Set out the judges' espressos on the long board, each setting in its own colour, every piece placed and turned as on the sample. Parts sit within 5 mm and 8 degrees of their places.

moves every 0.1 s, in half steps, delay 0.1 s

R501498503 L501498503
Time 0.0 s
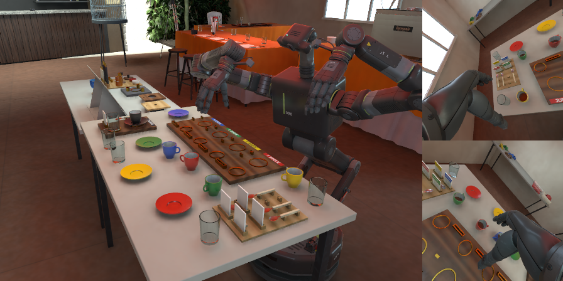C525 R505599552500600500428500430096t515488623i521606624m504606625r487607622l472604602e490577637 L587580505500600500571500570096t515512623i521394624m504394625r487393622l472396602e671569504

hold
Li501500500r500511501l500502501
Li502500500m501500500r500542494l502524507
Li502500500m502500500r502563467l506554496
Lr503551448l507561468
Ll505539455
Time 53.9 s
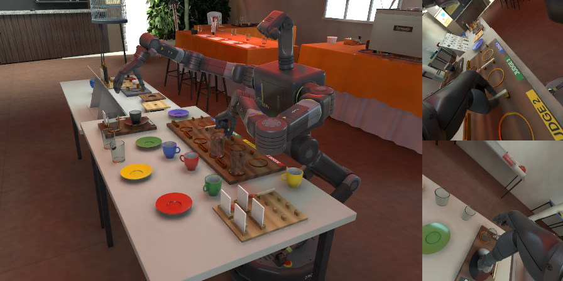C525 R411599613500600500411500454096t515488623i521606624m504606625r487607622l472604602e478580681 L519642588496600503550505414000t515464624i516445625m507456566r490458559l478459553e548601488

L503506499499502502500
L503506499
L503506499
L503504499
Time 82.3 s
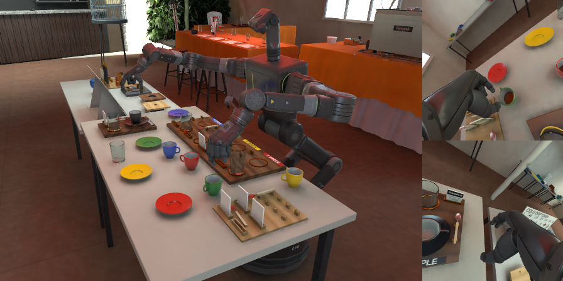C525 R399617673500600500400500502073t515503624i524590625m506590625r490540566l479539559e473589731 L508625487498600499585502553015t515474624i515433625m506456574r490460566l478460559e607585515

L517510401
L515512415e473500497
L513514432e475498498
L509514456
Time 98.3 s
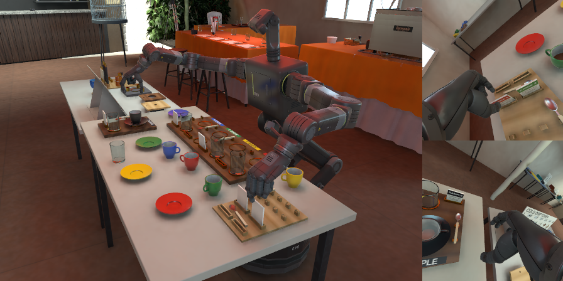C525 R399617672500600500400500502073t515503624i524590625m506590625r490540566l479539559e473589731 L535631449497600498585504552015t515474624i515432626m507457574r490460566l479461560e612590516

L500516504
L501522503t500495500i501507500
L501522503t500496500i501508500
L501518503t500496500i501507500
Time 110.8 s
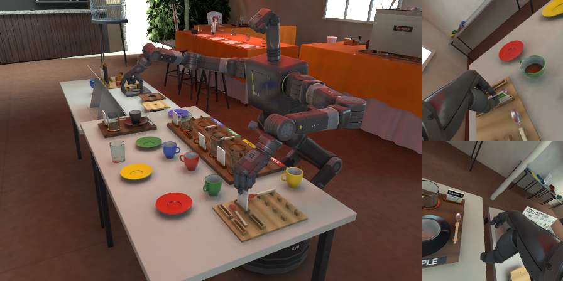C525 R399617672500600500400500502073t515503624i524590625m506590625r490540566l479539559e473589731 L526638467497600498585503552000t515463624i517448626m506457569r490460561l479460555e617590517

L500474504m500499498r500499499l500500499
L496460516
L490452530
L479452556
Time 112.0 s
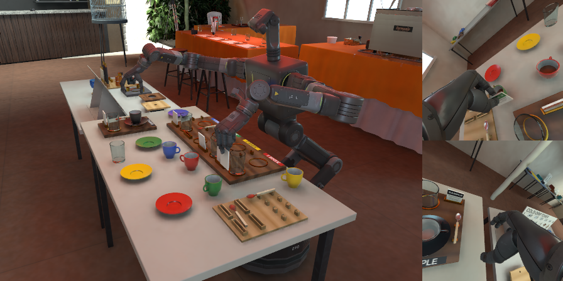C525 R399617673500600500400500502073t515503624i524590625m506590625r490540566l479539559e473589731 L513620502496600497585505553000t515463624i517448626m506456566r490459559l478460554e613586516

L462482603
L464482604499500502500e435476499
L464482604
L464484604
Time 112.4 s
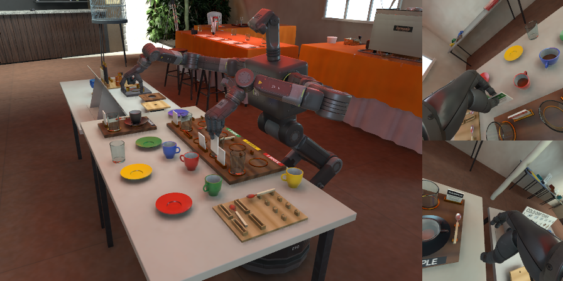C525 R399617673500600500400500502073t515503624i524590625m506590625r490540566l479539559e473589731 L503617526495600497585505553000t515463624i517448626m506456566r490459559l478460554e601582515

L462486603
L462488603e411472517
L462488603499500502500e408472525
L464490602e406472533
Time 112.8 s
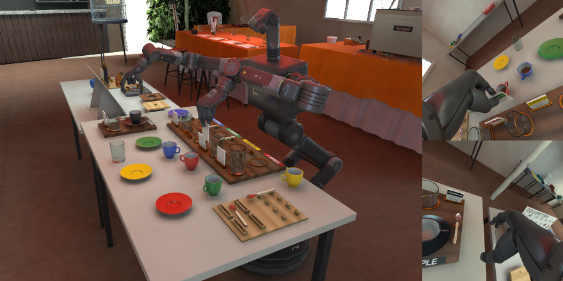C525 R399618673500600500400500502073t515503624i524590625m506590625r490540566l479539559e473589731 L495614548495600497585506553000t515463624i517448626m506456566r490459559l478460554e583577518

L464492604e404478538
L464498602e406480545
L463502601501500503500e409480553
L463506601
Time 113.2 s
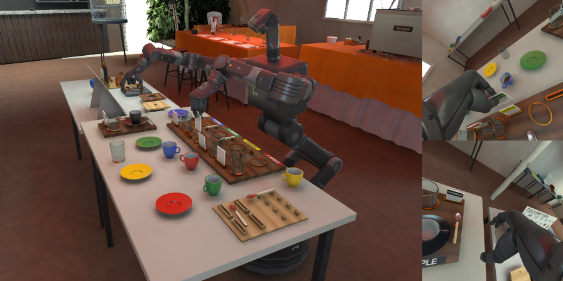C525 R399618673500600500400500502073t515503624i524590625m506590625r490540566l479539559e473589731 L486613570495600496585507553000t515463624i517448626m506456566r490459559l478460554e563572526

L465516600
L467530595499500502500
L469542585
L479552563e444522553
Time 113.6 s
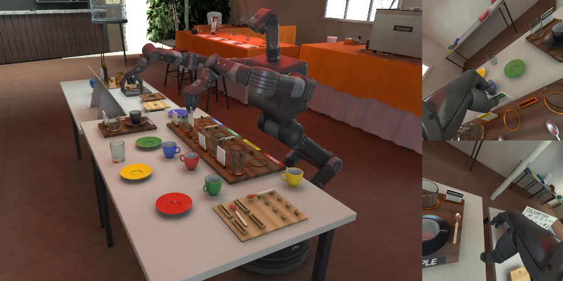C525 R399618673500600500400500502073t515503624i524590625m506590625r490540566l479539559e473589731 L478616592493600496584508553000t515463624i517448626m506456566r490459559l478460554e544570539

L489554537e467520532
L498544516e484520513
L500528504
L502514501
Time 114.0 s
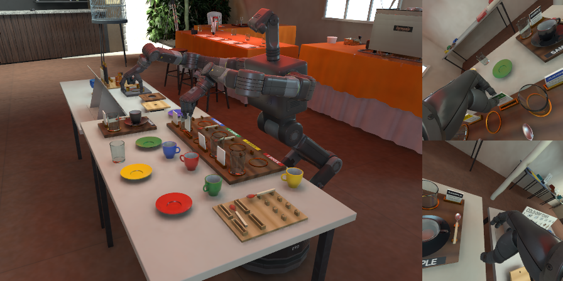C525 R399617673500600500400500502073t515503624i524590625m506590625r490540566l479539559e473589731 L474627601493600496584508553000t515463624i517448626m506456566r490459559l478460554e536575546

hold
hold
hold
hold
hold
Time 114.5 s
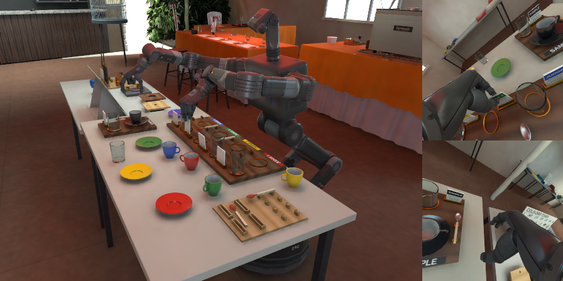C525 R399618673500600500400500502073t515503624i524590625m506590625r490540566l479539559e473589731 L474629602493600496584508553000t515463624i517448626m506456566r490459559l478460554e536576546

hold
L503498497
L504500495
hold
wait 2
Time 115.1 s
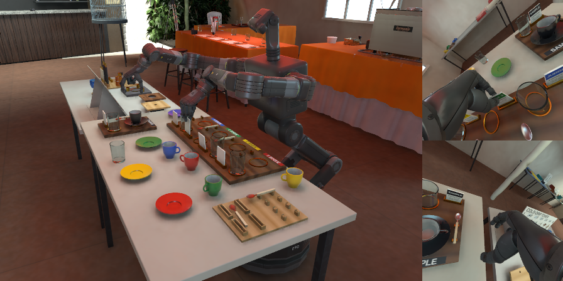C525 R399618673500600500400500502073t515503624i524590625m506590625r490540566l479539559e473589731 L474630601493600496585508553000t515463624i517448626m506456566r490459559l478460554e536576546

L504498500501498498500
L504500500500496496500
L503504499
L503506499
L503506497
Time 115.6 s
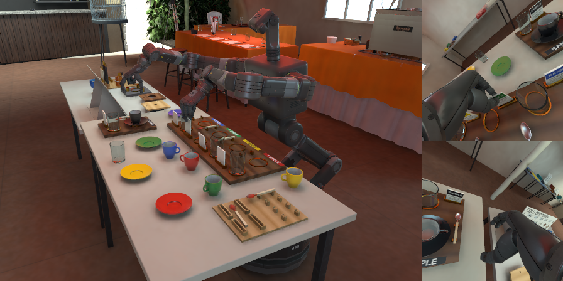C525 R399618673500600500400500502073t515503624i524590625m506590625r490540566l479539559e473589731 L475630601495600496584507554000t515463624i517448626m506456566r490459559l478460554e535576547

L503506499
L503508499
L503508499t502493498i501506498r500499499
L503508499
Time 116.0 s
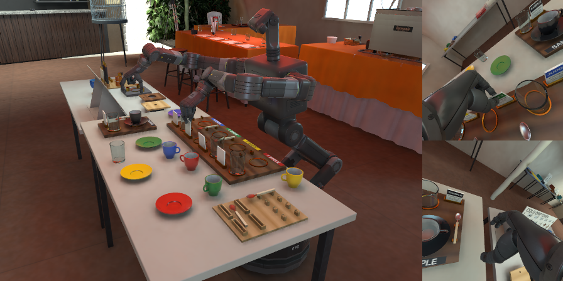C525 R399618673500600500400500502073t515503624i524590625m506590625r490540566l479539559e473589731 L475632601495600496584507554000t515463624i517448626m506456566r490459559l478460554e535578547

L503506499
L503506499
L503504499
L503502499
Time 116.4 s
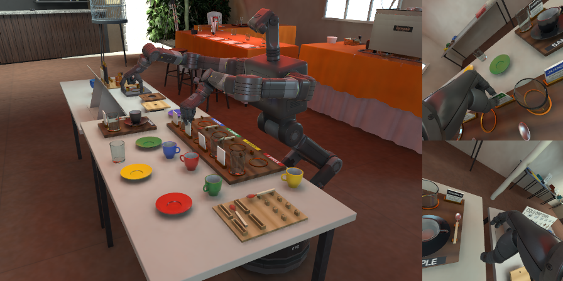C525 R399618673500600500400500502073t515503624i524590625m506590625r490540566l479539559e473589731 L475634601495600495584507554000t516463624i517448626m506456566r490458559l478460553e535579546

hold
hold
Lt501495499i501504499
L502496501t500498500i500501500
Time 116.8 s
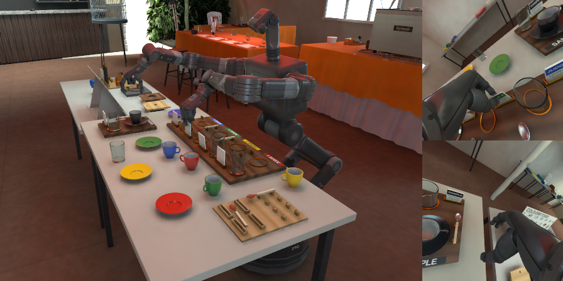C525 R399618673500600500400500502073t515503624i524590625m506590625r490540566l479539559e473589731 L475635601495600495584507554000t516463624i517448626m506456566r490458559l478460553e535579546

Lt500501500i500500499
L503494499t500502500i500499500
L503486499t500502500i500498500
L503476497t500502499i499495500
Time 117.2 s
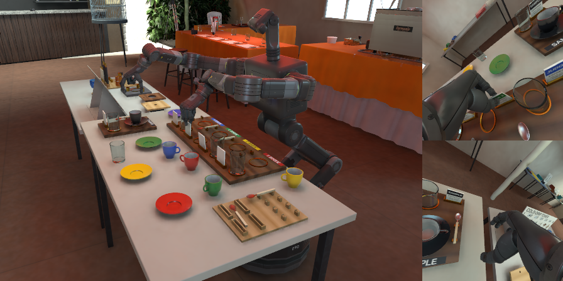C525 R399618673500600500400500502073t515503624i524590625m506590625r490540566l479539559e473589731 L475634601495600496584507554000t515465625i517449626m506456566r490458559l478460553e535579547

L509466489t500504499i498489500m500500501r500500501l500500501
L518460477t500511499i497480499m500501504r500502503l500501503
L532464455500506500500t500510500i498483499m500500505r500502504l500501504e544480456
L543476431501516498500t500505500i500492499m500501505l501501504e571486432
